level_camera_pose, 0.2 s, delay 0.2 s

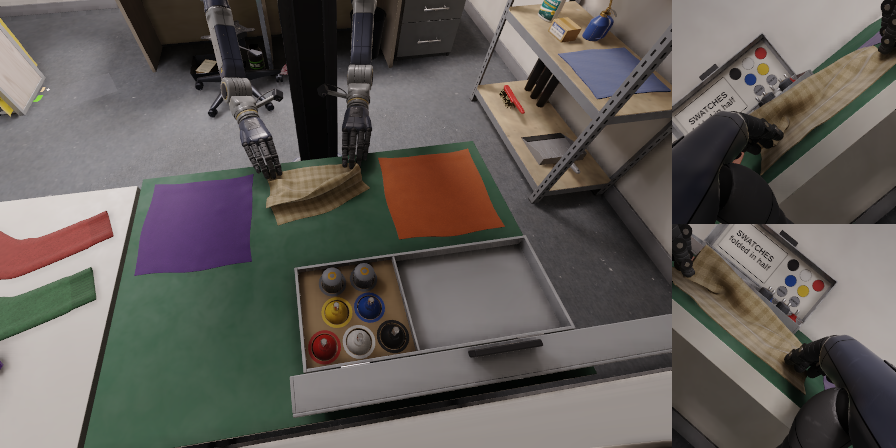R -175 651 592, 24 82 -52, 34 -57 -74, 96, tips 15 -12 123, 21 106 124, 4 106 125, -12 107 122, -28 103 103. L 27 650 623, -6 82 -58, 7 58 81, 96, tips 15 12 123, 21 -106 124, 4 -107 125, -13 -106 122, -28 -103 103. Base. Camera 638, -1 84 54, 100 1 0
R456663398524582448534443426096t500500500i500500500m500500500r500500500l500500500 L507663406494582442507558581096t500500500i500500500m500500500r500500500l500500500 B500500500

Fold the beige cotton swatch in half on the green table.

R457663395524582448534443426096l499501500 L507663402494582443507558581096m500501500r499501501l500498500
